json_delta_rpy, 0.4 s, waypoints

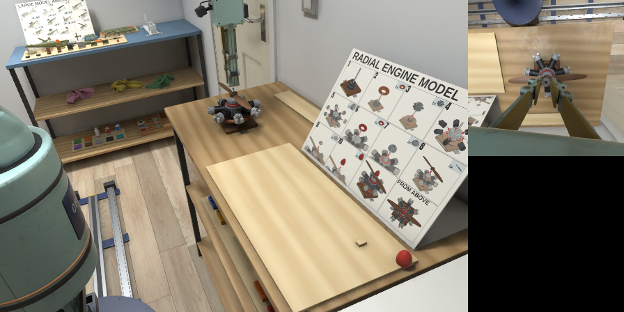R 646 259 965, -1 -2 -100, 18 98 -2, 25. Camera 292 -753 1353, 26 80 -53, 93 -36 -9

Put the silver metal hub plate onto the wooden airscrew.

{"arm": {"position": {"x": 0.4, "y": 1.7, "z": -5.9}, "rotation": {"roll": 1.3, "pitch": -0.2, "yaw": 0.1}}}
